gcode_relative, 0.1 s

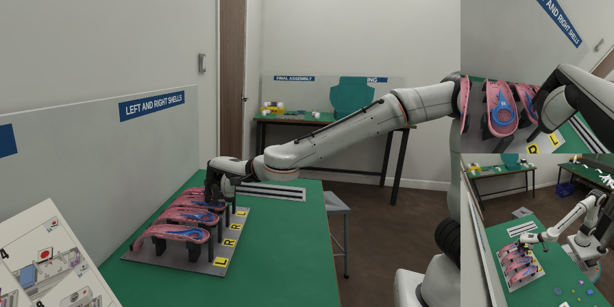R 727 84 88, 45 -8 -89, 81 -39 44, 0, tips 30 63 114, 24 71 178, 9 62 106, -14 57 94, -31 55 85. Base. Camera 320 791 476, 41 -86 -29, -90 -43 1

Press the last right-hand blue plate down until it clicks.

M100 (base) 0.3 0.0 0.0
